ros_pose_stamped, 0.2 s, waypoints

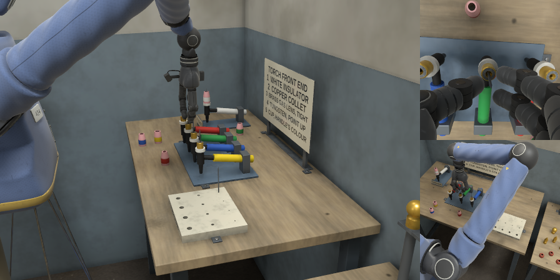R 634 28 161, -2 6 -100, 0 100 6, 11, tips 0 -18 177, 15 16 178, -15 15 178. Base. Camera 361 -1304 611, 23 90 -37, 97 -26 -2
pose: {position: {x: 0.6336, y: 0.0280, z: 0.1611}, orientation: {x: -0.002, y: -0.999, z: -0.031, w: 0.010}}
gripper: {position: 0.0111}
thumb: {thumb_x: 0.0000, thumb_y: -0.0182, thumb_z: 0.1768}
index: {index_x: 0.0152, index_y: 0.0163, index_z: 0.1777}
middle: {middle_x: -0.0152, middle_y: 0.0145, middle_z: 0.1777}
base: {forward: 0.0000, left: 0.0000, turn_left: 0.000}

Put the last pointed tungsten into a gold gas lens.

pose: {position: {x: 0.6343, y: 0.0274, z: 0.1611}, orientation: {x: -0.002, y: -0.999, z: -0.031, w: 0.010}}
gripper: {position: 0.0150}
thumb: {thumb_x: 0.0000, thumb_y: -0.0198, thumb_z: 0.1768}
index: {index_x: 0.0152, index_y: 0.0170, index_z: 0.1778}
middle: {middle_x: -0.0152, middle_y: 0.0169, middle_z: 0.1778}
base: {forward: 0.0004, left: 0.0001, turn_left: 0.000}
